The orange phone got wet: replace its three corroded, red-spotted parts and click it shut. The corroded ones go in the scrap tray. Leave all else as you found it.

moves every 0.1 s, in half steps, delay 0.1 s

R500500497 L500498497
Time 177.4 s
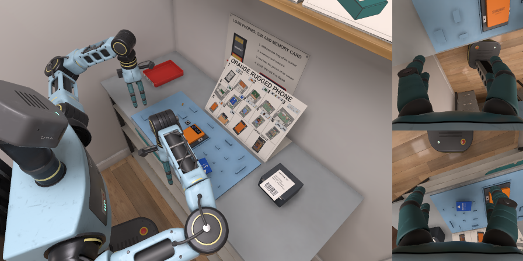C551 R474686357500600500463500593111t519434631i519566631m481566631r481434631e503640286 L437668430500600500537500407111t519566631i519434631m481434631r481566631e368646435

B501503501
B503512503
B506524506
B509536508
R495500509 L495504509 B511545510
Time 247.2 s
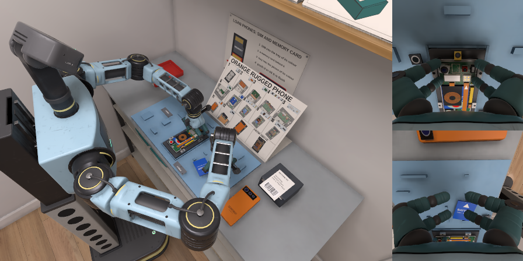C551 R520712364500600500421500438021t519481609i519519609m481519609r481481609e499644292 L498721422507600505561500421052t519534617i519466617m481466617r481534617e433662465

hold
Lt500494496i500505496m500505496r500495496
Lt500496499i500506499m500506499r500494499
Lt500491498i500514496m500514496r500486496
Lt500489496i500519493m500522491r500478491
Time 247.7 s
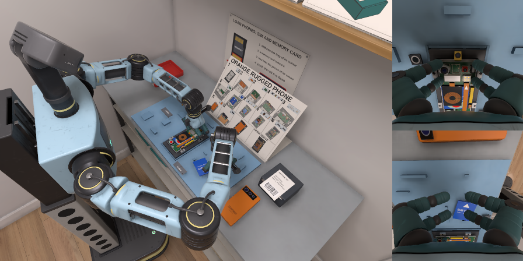C551 R520712364499600500421500438021t519481609i519519609m481519609r481481609e499644292 L498721422507600505561500421041t519529615i519472615m481467616r481533616e433662465

Lt500490496
Lt500495498i500509497r500479492
Lt500507501i500488503m500505496r500495496
Li500485503m500506495r500494495
Lm500507494r500493494
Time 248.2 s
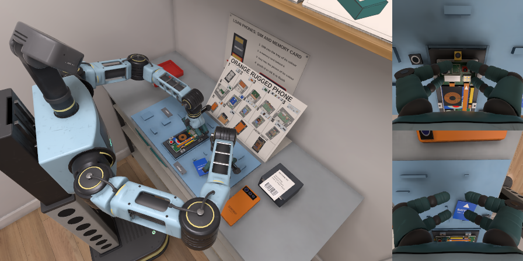C551 R520711364499600500421500438021t519481609i519519609m481519609r481481609e499644292 L498721422507600505561500421026t519524613i519481612m481467616r481533616e433662465

Lt500503500m500508494r500492494
Lm500509493r500491493
Lm500509492r500491492
Lm500510491r500490491
Lm500511490r500489490
hold
Lm500512489r500488489
L499500502m500513488r500487488
L499494502m500514487r500487487
L499492502m500514486r500486486
L499488502
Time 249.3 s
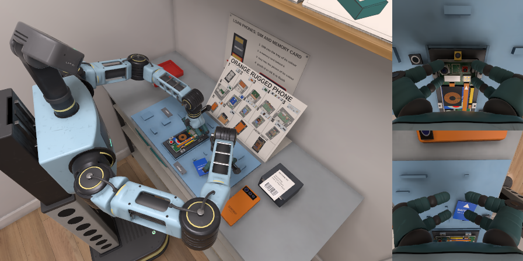C551 R520712364499600500421499438021t519481609i519519609m481519609r481481609e499644292 L498721422507600505561500421041t519529613i519472613m481467616r481533616e433662465

hold
L499486502m500515486r500485486
L499484502
L499482502
L497484500
hold
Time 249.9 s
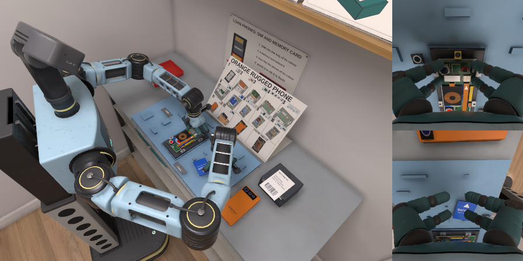C551 R520711365499600500421500438021t519481609i519519609m481519609r481481609e499644292 L498719422507600506562500421041t519529613i519472613m481467616r481533616e433661465

L499496502
hold
hold
hold
L497492500
L497488500
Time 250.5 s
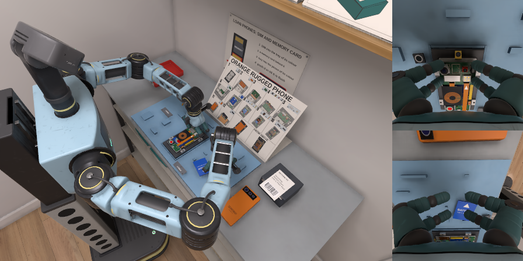C551 R520712365499600500421499438021t519481609i519519609m481519609r481481609e499644292 L498719422507600506561500421041t519529613i519472613m481467616r481533616e433661465

L497488500m500515485
hold
Lm500516485
hold
Lr500484485
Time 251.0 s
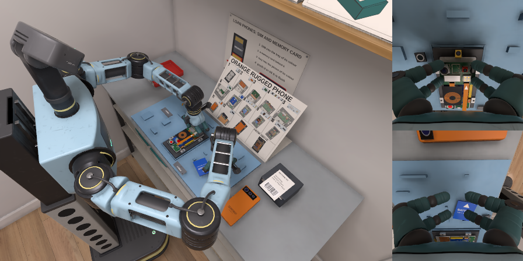C551 R520712365499600500421499438021t519481609i519519609m481519609r481481609e499644292 L498717422507600506561500421041t519529613i519472613m481467616r481533616e433660466

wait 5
L490486505
L482474514
L461474532
L439482551
L417492570
L402498584
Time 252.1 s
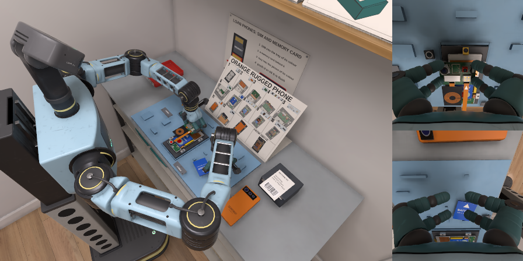C551 R521712364499600500421499438021t519481609i519519609m481519609r481481609e499644292 L492714427507600506561500421041t519529613i519472613m481467616r481533616e426659473

R497498500 L392500592m500517485
L388500596500500503500
L386500596r500483485
L386500596
L387500595
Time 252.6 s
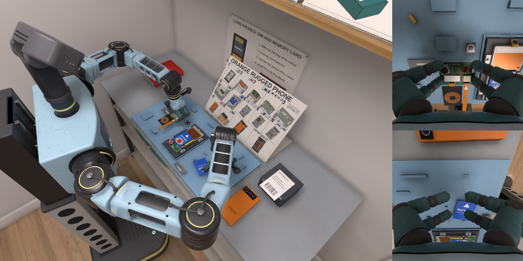C551 R520711365499600500421499438021t519481609i519519609m481519609r481481609e499644292 L472714445508600506561500421041t519529613i519472613m481467616r481533616e402657487

L387500595
L386500596
L387500595502500504500
L388498596
L388500593
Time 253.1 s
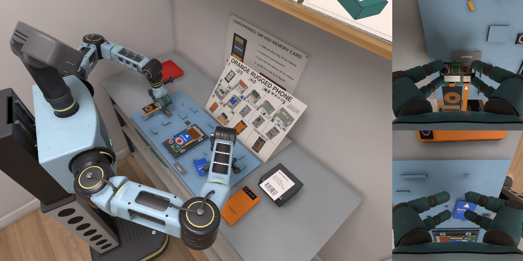C551 R520711365499600500421499438021t519481609i519519609m481519609r481481609e499644292 L451714464507600506561500421041t519529613i519472613m481467616r481533616e374652490

L395500589500500503500
L403502580
L421516566500500503500
L438532552
L460552534
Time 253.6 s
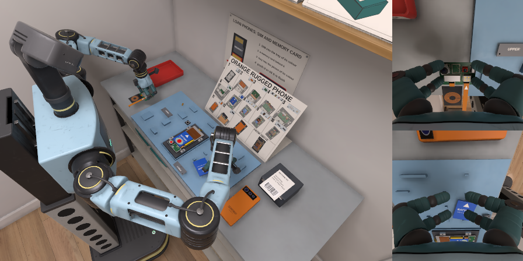C551 R520711365499600500421499438021t519481609i519519609m481519609r481481609e499644292 L433715481506600505561501421041t519529613i519472613m481467616r481533616e354645485

L477566517m500518485
L489564506
L496554502r500482485
L498540499
L498526499
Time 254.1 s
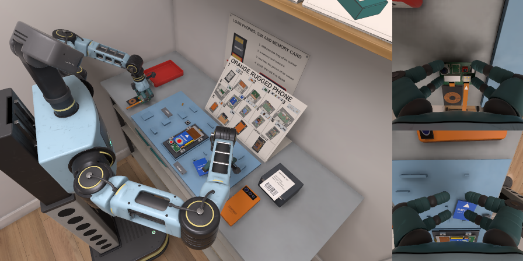C551 R520711365499600500421499438021t519481609i519519609m481519609r481481609e499644292 L429727484505600506561501421041t519529613i519472613m481467616r481533616e354646485

L498516499
hold
hold
hold
L498502499t500508506i500490509m500512497r500489497
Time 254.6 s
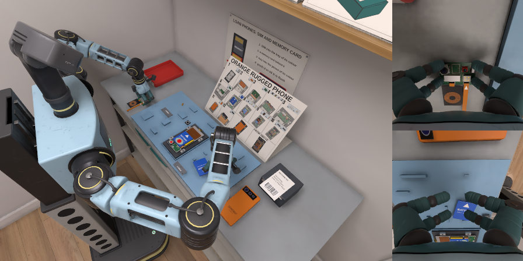C551 R520711365499600500421500438021t519481609i519519609m481519609r481481609e499644292 L429729484505600505561501421041t519529613i519472613m481467616r481533616e355647485

Lt500512512i500488513m500509505r500491505
Lm500508506r500493507
Lt500506507m500507508r500494509
Lt500505504i500497503m500506506r500496507
Lm500504505r500498506
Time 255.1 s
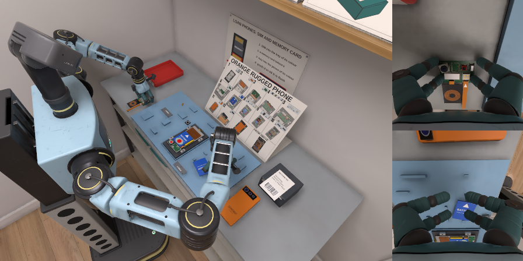C551 R520711364499600500421500438021t519481609i519519609m481519609r481481609e499644292 L429727484505600505561501421064t519540625i519460625m481466623r481532622e354646485

Lm500503504r500501505
Lt500499500m500502504r500503505
Lt500499499m500500502r500506504
L496518502m500499502r500508504
L496518502m500497501r500510503
L496516502m500496501r500512503
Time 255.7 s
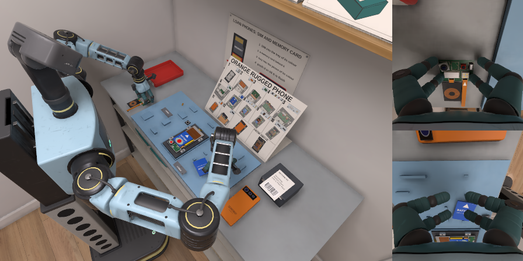C551 R520712364499600500421500438021t519481609i519519609m481519609r481481609e499644293 L429727484505600505561501421066t519541626i519458626m481466627r481531626e355647485

L497514500m500494501r500514502
L497510500m500492501r500516502
L497508500m500491500r500518501
L497502500m500489500r500520501
L498496499m500490500r500519501
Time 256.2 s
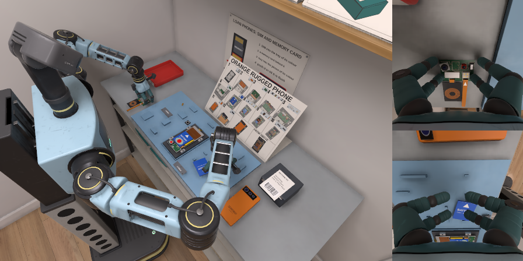C551 R520711365499600500421500438021t519481609i519519609m481519609r481481609e499644293 L429727484505600505561501421066t519541625i519458626m481462627r481535626e354646485

Lr500517500
Lm500500499
Lm500503499r500501499
Lr500491499
Lr500489499
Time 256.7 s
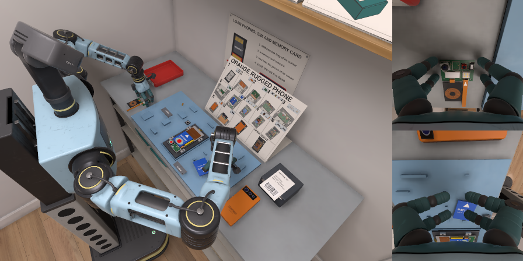C551 R520711365499600500421499438021t519481609i519519609m481519609r481481609e499644292 L429726484505600506561501421066t519541625i519458626m481457626r481552626e354646485

Lr500491499
Lr500495500
hold
hold
L500498497
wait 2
L500474497500502500500t500497499i500504500m500504500r500496500
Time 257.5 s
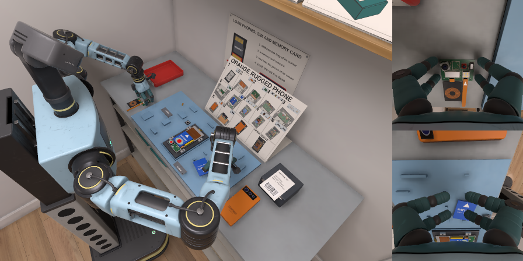C551 R520711365499600500421499438021t519481609i519519609m481519609r481481609e499644292 L429726484505600506561501421066t519541625i519458626m481458626r481541626e354646485

L501448496500506500500t500489499i500516498m500517498r500484498
L509432484499512502500t500496498i500505499m500505499r500495499
L521432470500522503500t500491498i500515497m500515497r500485497
L540450445500534503500t500486495i500523492m500522492r500477492
L559470421500546503500t500503500i500497500m500497500r500503500
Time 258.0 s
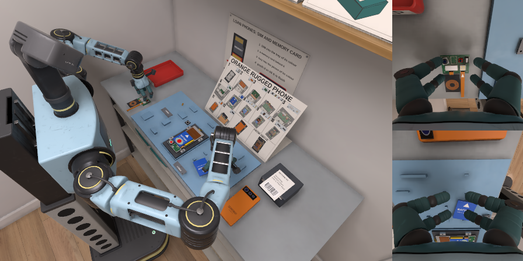C551 R520711365499600500421499438021t519481609i519519609m481519609r481481609e499644292 L431717481505600505555502417045t519532623i519471624m481471624r481529624e354645485

L574484400500558503500t500499498i500502498m500502498r500498498
L584492387500566503500t500510500i500485501m500485501r500515501e618534532
Re500496500 L587496380500572503500t500498498i500501498m500501498r500500498
L590498377500574503500t500493497i500510495m500510495r500490495
L590498377499576504500t500506499i500491499m500491499r500509499
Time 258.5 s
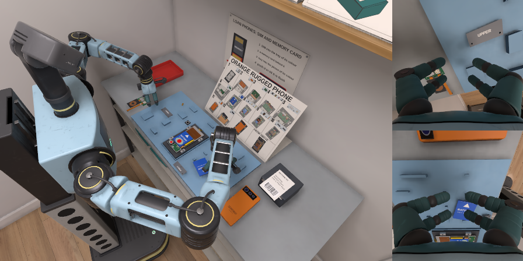C551 R520711365499600500421499438021t519481609i519519609m481519609r481481609e499643292 L446714461505600504518503402043t519531621i519472622m481472622r481528622e377652491

L590498377499576504500i500488499m500488499r500512499
L590498377499576504500t500510500i500485500
L591498375499576502500
L591498375499576502500
L590498377499576502500
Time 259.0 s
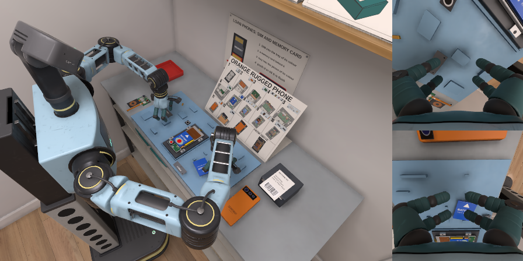C551 R520711365499600500421499438021t519481609i519519609m481519609r481481609e499643292 L464714438502600502467502406059t519538620i519463621m481463620r481537620e407657485

L585498383499572502500
L577500392499566502500
L565504408497554500500
L552512426498542499500
L535520451498528499500
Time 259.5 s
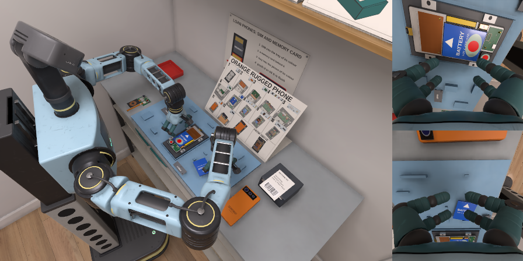C551 R520712364499600500421499438021t519481609i519519609m481519609r481481609e499643292 L478714418500600501431501428060t519538620i519462620m481462620r481538620e426658473

L519526472498518499500
L508522488498510499500
L503514497
hold
hold
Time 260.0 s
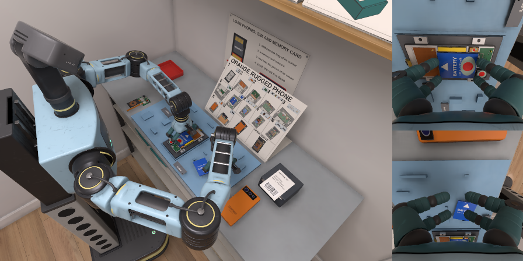C551 R520711364499600500421499438021t519481609i519519609m481519609r481481609e499643292 L483718411500600500422500438060t519538620i519462620m481462620r481538620e432660468

hold
hold
hold
hold
L496498502
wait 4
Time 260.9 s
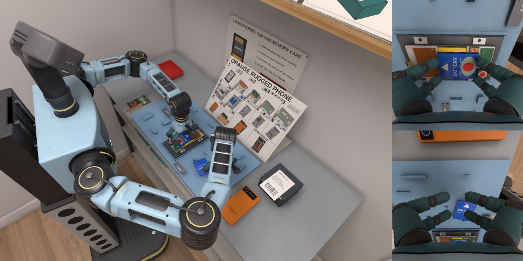C551 R520712364499600500421499438021t519481609i519519609m481519609r481481609e499643292 L483718411500600500422500438060t519538620i519462620m481462620r481538620e431660468

L499500502
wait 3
L498508499
L498516499
L498516499
L497510500
hold
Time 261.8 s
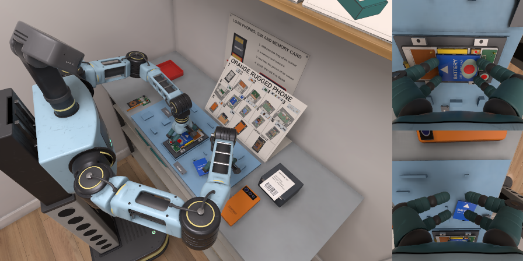C551 R520711364499600500421499438021t519481609i519519609m481519609r481481609e499643292 L483720411500600500422500438060t519538620i519462620m481462620r481538620e431661468

hold
Lt500492494i500508494m500507494r500493494
Lt500497499i500504499m500504499r500496499
Lt500495499i500508498m500508498r500492498
L499500502500500500500t500494500i500511499m500511499r500490499
Lt500493499
L497502500i500510498
L497502500m500510498r500489498
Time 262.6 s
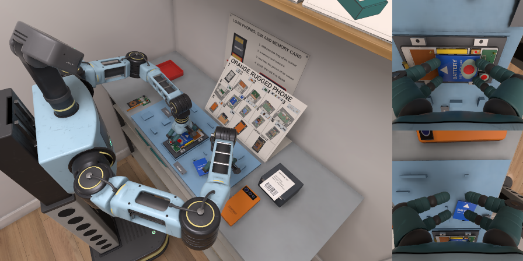C551 R520712364499600500421499438021t519481609i519519609m481519609r481481609e499643292 L483720411500600500421500438055t519536619i519465619m481465619r481536619e431661468

L497500500
L497496500
L497492500
L497488500
L497482500
L497480500
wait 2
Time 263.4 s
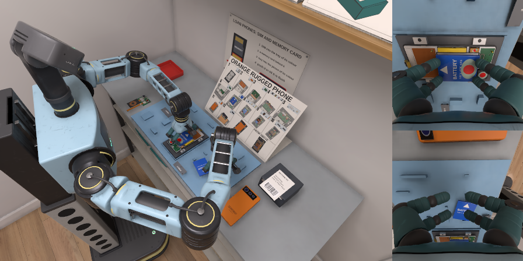C551 R520711364499600500421499438021t519481609i519519609m481519609r481481609e499643292 L483718411500600500421500438055t519536619i519464619m481464619r481536619e431660468

hold
hold
L495486509500494500500
L491478522500484500500
L486478549500464500500
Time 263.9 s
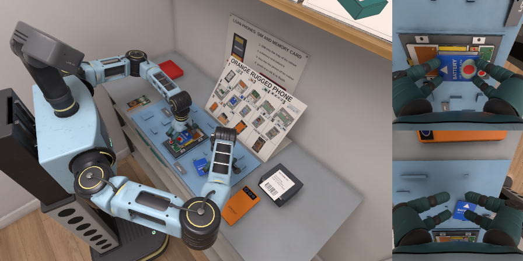C551 R520712364499600500421499438021t519481609i519519609m481519609r481481609e499643292 L483716412500600500422500437055t519536619i519464619m481464619r481536619e431660468

L479486575500446500500
L475492598500428500500
L470496612500418500500
L468498621500412500500
L467498623500410500500
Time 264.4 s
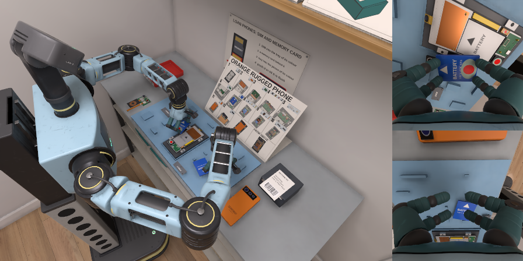C551 R520712365499600500421499438021t519481609i519519609m481519609r481481609e499643292 L479714430500600500459500409055t519536619i519464619m481464619r481536619e419658479

L465500624502408501500
L467500623502408501500
L467498623502408501500
L467498623502408501500
L467498623502410501500
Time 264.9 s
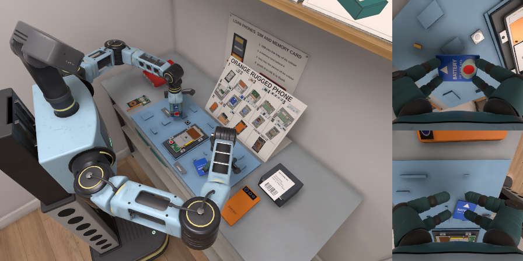C551 R520711365499600500421499438021t519481609i519519609m481519609r481481609e499643292 L473714454500600500521500402055t519536619i519464619m481464619r481536619e403657487

L467498623502410501500
L465500624502410501500
L467498623501408498500
L468498624501408498500
L468498624503408500500
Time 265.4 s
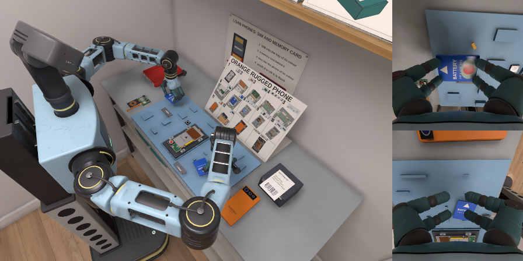C551 R520711365499600500421499438021t519481609i519519609m481519609r481481609e499643292 L467714476500600499569500428055t519536619i519464619m481464619r481536619e393656489

L467498623502408501500
L467498623502408501500
L467498623502410501500
L467498623503410500500
L467498623503410500500
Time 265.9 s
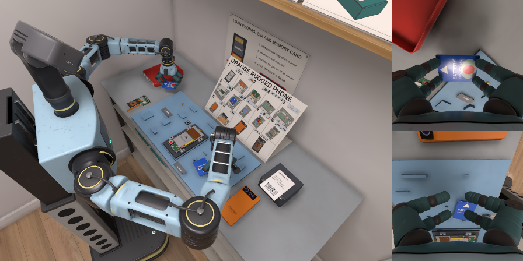C551 R520711365499600500421499438021t519481609i519519609m481519609r481481609e499643292 L461714503500600499599500488055t519536619i519464619m481464619r481536619e386654490

L468498621503410500500
L468498618501412498500
L472498611501416498500
L473502597503428500500
L478508576503444500500
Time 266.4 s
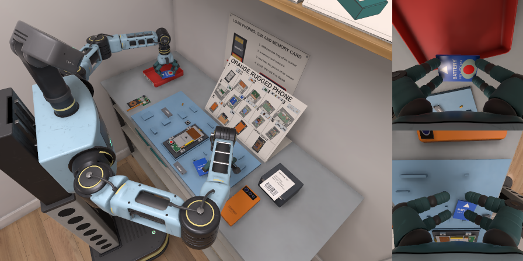C551 R520711365499600500421500438021t519481609i519519609m481519609r481481609e499643292 L456714526500600499589500545055t519536619i519464619m481464619r481536619e388655490

L485516551503460500500
L492520530503474500500
L497518513
hold
hold
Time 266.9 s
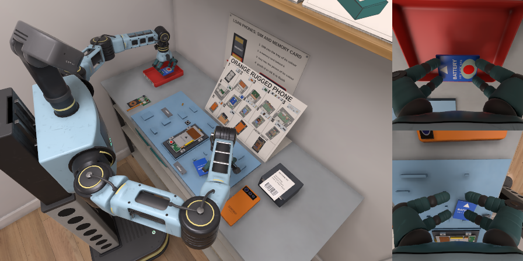C551 R520711365499600500421499438021t519481609i519519609m481519609r481481609e499643292 L454718533500600500579500561055t519536619i519464619m481464619r481536619e391656490

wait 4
L500496497
L500496494
hold
hold
hold
